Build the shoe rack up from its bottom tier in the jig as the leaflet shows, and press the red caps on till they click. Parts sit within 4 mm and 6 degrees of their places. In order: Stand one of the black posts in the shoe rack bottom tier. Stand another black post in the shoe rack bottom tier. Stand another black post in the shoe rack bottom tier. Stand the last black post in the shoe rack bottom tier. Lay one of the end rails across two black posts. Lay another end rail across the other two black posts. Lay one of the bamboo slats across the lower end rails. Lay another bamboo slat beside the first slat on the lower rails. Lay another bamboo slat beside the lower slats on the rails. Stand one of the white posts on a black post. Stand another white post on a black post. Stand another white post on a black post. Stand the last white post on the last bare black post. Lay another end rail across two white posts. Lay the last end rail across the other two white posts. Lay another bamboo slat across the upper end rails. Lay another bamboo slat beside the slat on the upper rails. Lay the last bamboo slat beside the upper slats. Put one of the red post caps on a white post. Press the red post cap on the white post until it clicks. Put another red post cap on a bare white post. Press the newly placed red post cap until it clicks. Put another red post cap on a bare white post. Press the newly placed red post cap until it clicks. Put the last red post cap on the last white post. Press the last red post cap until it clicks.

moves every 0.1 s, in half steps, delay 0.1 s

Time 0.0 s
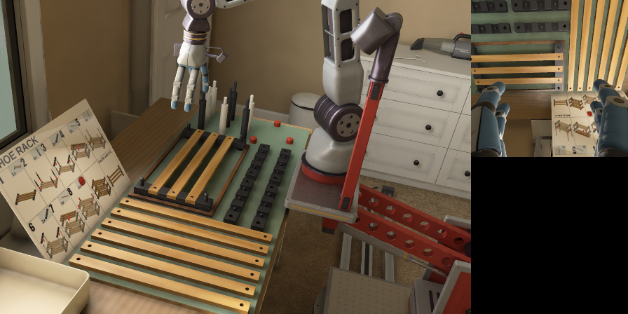C529 R483628561499600500474500403126t518426647i518574647m482574647r482426647e571543587

hold
R502498506t500504500i500496500m500496500r500504500
R501496516500502500500t500507500i500493500m500493500r500507500
R501498535500508500500t500510500i500491500m500491500r500509500
R503504556500512500500t500510500i500490500m500490500r500510500
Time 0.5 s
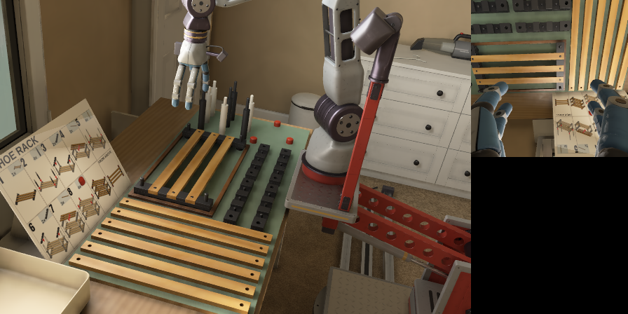C529 R483627564499600500473500404120t518432647i518568647m482568647r482432647e571543587

R504508576500520500500t500508500i500490500m500490500r500510500
R504510588500528500500t500506500i500490500m500490500r500510500
R505512592500534500500t500505500i500489500m500489500r500511500
R506516591500536500500t500506500i500489500m500489500r500511500
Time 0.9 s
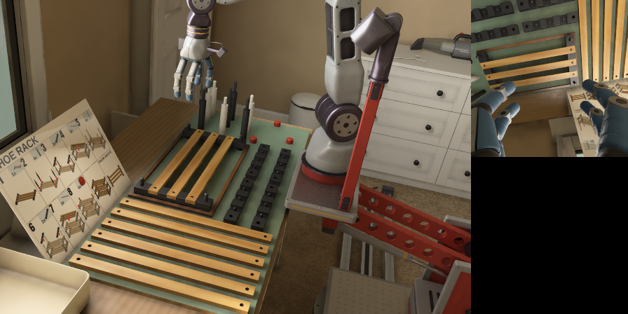C529 R483629581499600500457499410097t518443647i518555647m482555647r482445647e574542591

R505516589502536499500t500507500i500489500m500489500r500511500
R505516589502534499500t500507500i500489500m500489500r500511500
R505516589501534502500t500508500i500489500m500489500r500511500
R505516589501536502500t500508500i500489500m500489500r500511500
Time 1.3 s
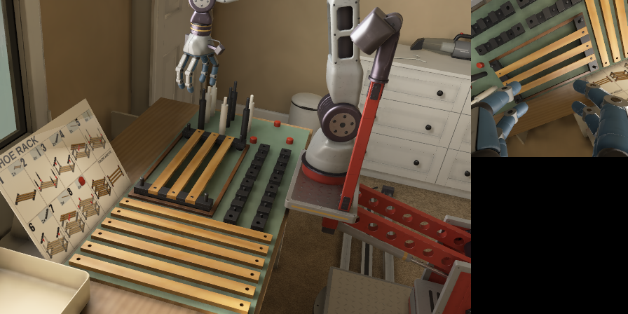C529 R485633600500600500435499424074t518451647i518542647m482542647r482459647e575542595

R504518588502536499500t500509500i500489500m500489500r500511500
R504520588502536499500t500508500i500489500m500489500r500511500
R504518588502536499500t500509500i500494500m500494500r500506500
R506518587500534500500t500510499i500494499m500494499r500505499
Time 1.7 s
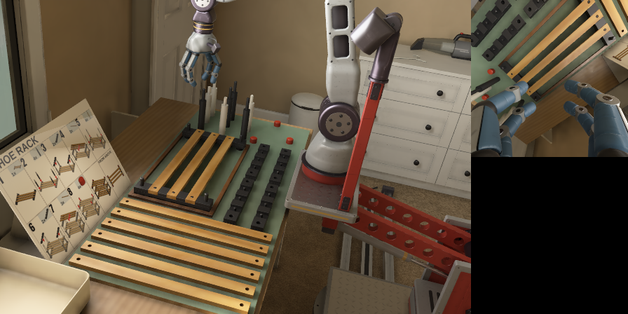C529 R486636619499600500417499444051t518462647i518529647m482529647r482471647e573543599

R504520588500534500500t500511500
R505520589503536501500t500505500i500498500m500498500
R504520588503536501500t500505500
R506520587500534500500t500504499i500493499m500493499r500507499
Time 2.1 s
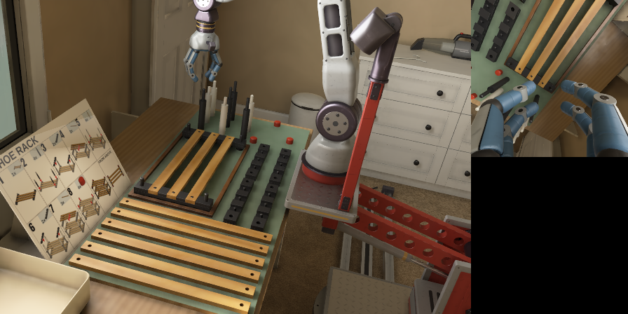C529 R487641638499600500405499468036t518473647i518525647m482525647r482475646e569544604

R506524587500534500500t500512496i500482494m500482494r500518495
R504526588502536499500t500503499i500496499m500496499r500503499
R503526586502536499500t500497502i500507502m500507502r500494502
R505528585500534500500t500494502i500511503m500511503r500490503
